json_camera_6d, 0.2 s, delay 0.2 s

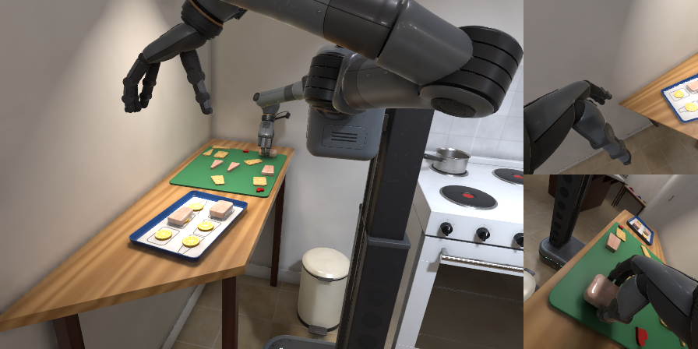R 27 -114 1687, -4 92 40, -23 38 -90, 50, tips 17 13 124, 27 80 125, 6 79 124, -13 41 62. L -152 -120 607, -4 92 39, 99 9 -12, 96, tips 17 13 122, 29 -106 123, 6 -107 125, -18 -107 121. Base. Camera 603, 5 -92 -40
{"right": {"position": [0.027, -0.114, 1.687], "rotation": [0.972, 0.130, -0.197, -0.232, 0.380, -0.895], "gripper": 0.050, "thumb": [0.017, 0.013, 0.124], "index": [0.027, 0.080, 0.125], "middle": [0.006, 0.079, 0.124], "ring": [-0.013, 0.041, 0.062]}, "left": {"position": [-0.152, -0.120, 0.607], "rotation": [0.148, -0.384, 0.911, 0.988, 0.094, -0.121], "gripper": 0.096, "thumb": [0.017, 0.013, 0.122], "index": [0.029, -0.106, 0.123], "middle": [0.006, -0.107, 0.125], "ring": [-0.018, -0.107, 0.121]}, "base": [0.000, 0.000, 0.000]}

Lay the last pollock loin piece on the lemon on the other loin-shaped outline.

{"right": {"position": [0.030, -0.142, 1.674], "rotation": [0.972, 0.129, -0.197, -0.232, 0.380, -0.895], "gripper": 0.036, "thumb": [0.017, 0.020, 0.123], "index": [0.027, 0.078, 0.124], "middle": [0.006, 0.076, 0.124], "ring": [-0.013, 0.041, 0.059]}, "left": {"position": [-0.152, -0.119, 0.606], "rotation": [0.146, -0.383, 0.912, 0.988, 0.095, -0.119], "gripper": 0.096, "thumb": [0.017, 0.013, 0.122], "index": [0.029, -0.106, 0.123], "middle": [0.006, -0.107, 0.125], "ring": [-0.018, -0.107, 0.121]}, "base": [0.000, 0.000, 0.000]}
